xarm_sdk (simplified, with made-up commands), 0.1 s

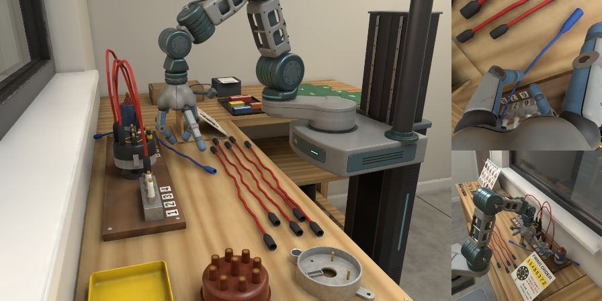R 530 -57 928, 1 -7 -100, 96 27 -1, 21, tips 0 -20 157, 124 0 138, 0 20 157, -124 0 138. Base. Camera 755 963 1283, -32 -88 -36, -94 34 -2
arm.set_servo_cartesian([529.7, -57.2, 927.8, -179.2, 4.1, 105.6])
arm.set_gripper_position(113)
arm.move_thumb(0.0, -20.5, 157.4)
arm.move_index(123.9, 0.0, 138.2)
arm.move_middle(0.0, 19.8, 157.2)
arm.move_ring(-124.1, 0.0, 138.0)
base.move(0.0, 0.0, 0.0)

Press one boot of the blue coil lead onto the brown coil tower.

arm.set_servo_cartesian([536.8, -70.6, 910.8, -179.8, 3.9, 105.6])
arm.move_thumb(0.0, -20.2, 157.4)
arm.move_index(123.6, 0.0, 137.5)
arm.move_middle(0.0, 20.4, 157.4)
arm.move_ring(-124.5, 0.0, 138.0)
